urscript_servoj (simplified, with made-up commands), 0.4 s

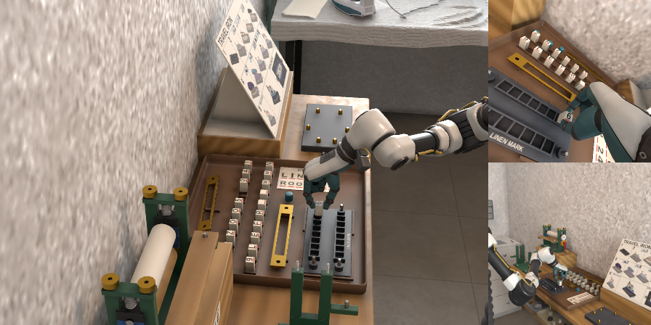R joints -5 44 121 17 -83 51, 411 -417 923, 0 1 -100, 85 -52 -1, 5, tips 15 33 125, 16 61 126, 6 45 63, -10 43 56, -22 42 51. Torso joints 374. Base. Camera 1086 721 1874, -33 -77 -54, -92 40 -1
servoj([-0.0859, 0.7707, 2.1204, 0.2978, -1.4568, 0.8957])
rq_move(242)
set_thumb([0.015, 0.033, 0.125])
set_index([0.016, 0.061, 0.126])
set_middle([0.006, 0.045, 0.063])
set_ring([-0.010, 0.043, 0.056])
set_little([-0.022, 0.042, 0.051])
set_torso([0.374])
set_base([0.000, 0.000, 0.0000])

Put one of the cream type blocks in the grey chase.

servoj([-0.0818, 0.7525, 2.1123, 0.2783, -1.4487, 0.8844])
rq_move(255)
set_thumb([0.016, 0.046, 0.121])
set_index([0.017, 0.049, 0.122])
set_ring([-0.010, 0.043, 0.055])
set_base([0.000, 0.000, 0.0001])
